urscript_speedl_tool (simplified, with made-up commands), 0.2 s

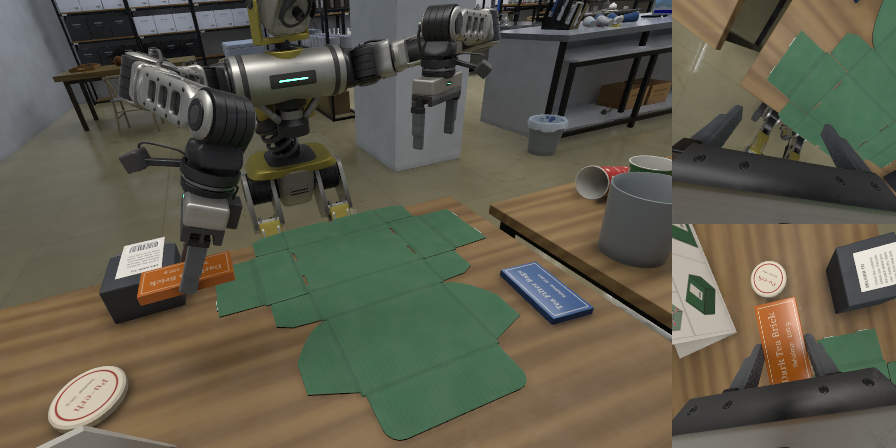R -222 288 388, -40 91 -15, -34 0 94, 55. L 192 248 758, 0 100 0, -70 0 -71, 110. Base. Camera 448, -4 51 86, 100 8 0

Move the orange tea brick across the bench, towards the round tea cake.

right: speedl(in_tool([0.000, 0.000, 0.000, 0.00, 0.00, 0.00]), a=5)
right: rq_move(146)
left: speedl(in_tool([0.000, 0.000, 0.000, 0.00, 0.00, 0.00]), a=5)
left: rq_move(0)
set_base([0.002, 0.000, 0.00])
